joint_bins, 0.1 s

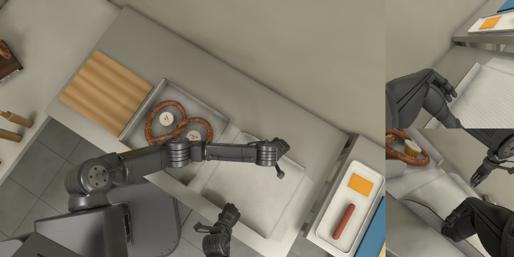R joints 65 27 -99 108 30 -50 53, 448 40 41, 6 3 -100, 68 73 6, 1, tips 13 27 104, 17 41 105, 3 42 105, -11 42 103, -23 44 92. L joints 44 13 -22 67 9 -75 47, 676 208 78, 1 -19 -98, -88 -47 8, 42, tips 6 15 101, 19 -40 103, 4 -38 102, -9 -37 99, -20 -41 89. Torso joints 769. Base. Camera 335 149 1153, 4 20 -98, 99 -17 0

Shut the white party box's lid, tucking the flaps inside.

129 127 128 131 124 123 129 1 130 137 120 127 122 123 128 125 126 129 126 126 128 128 128 129 127 127 130 134 130 118 132 128 128 128 128 128 128 128 128 128 128 128 128 128 128 128 128 128 128 128
